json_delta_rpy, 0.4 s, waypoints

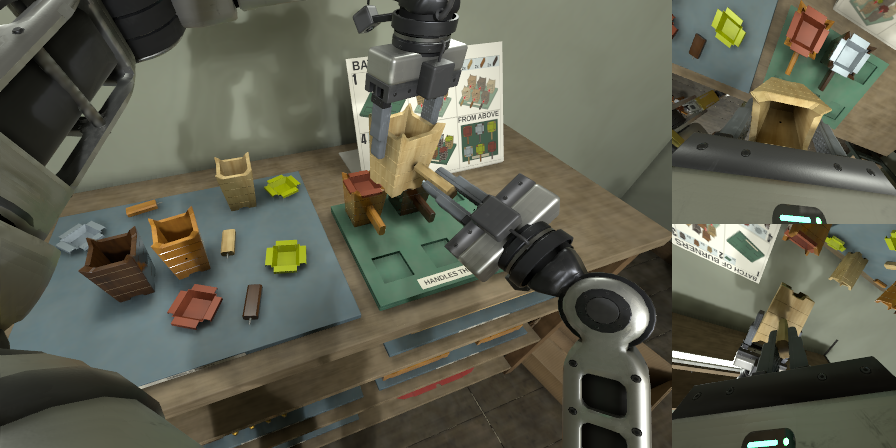R 460 59 1092, 55 84 0, -65 43 -63, 13. L 505 127 1114, 0 2 -100, 83 -55 -1, 71. Base. Head 26 45. Camera 113 36 1338, 63 32 -71, 45 -90 0

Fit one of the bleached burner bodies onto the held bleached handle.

{"right": {"position": {"x": 0.0, "y": 0.0, "z": 2.0}, "rotation": {"roll": -0.3, "pitch": -0.3, "yaw": 0.0}, "grip": 0.31}, "left": {"position": {"x": -1.6, "y": -1.3, "z": -0.1}, "rotation": {"roll": -0.4, "pitch": 0.1, "yaw": 0.2}, "grip": 0.55}}
